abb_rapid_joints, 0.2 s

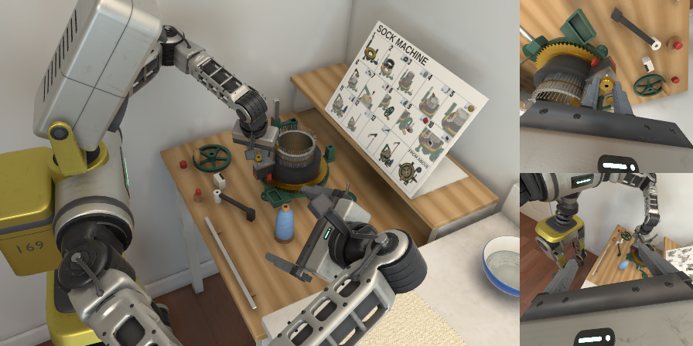R joints 108 69 -87 90 -21 99 -107, 356 -239 468, -34 81 -48, 66 57 49, 110. L joints 92 50 -104 111 74 -85 -63, 441 247 173, 15 21 -97, -81 58 0, 24. Torso joints 478. Base. Camera 170 -702 1061, 20 69 -69, 96 -28 0
T_ROB_R: MoveAbsJ [107.7,68.9,-86.8,90.2,-20.6,99.4,-106.5], vmax, fine, tool0;
T_ROB_R: g_MoveTo 110.0;
T_ROB_L: MoveAbsJ [92.3,50.3,-103.9,110.8,73.6,-84.9,-63.0], vmax, fine, tool0;
T_ROB_L: g_MoveTo 23.7;
Set_torso [477.6];
Set_base [0.0,0.0,0.0];

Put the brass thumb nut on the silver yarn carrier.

T_ROB_L: MoveAbsJ [92.2,50.2,-104.0,110.7,73.5,-84.9,-62.9], vmax, fine, tool0;
T_ROB_L: g_MoveTo 0.2;
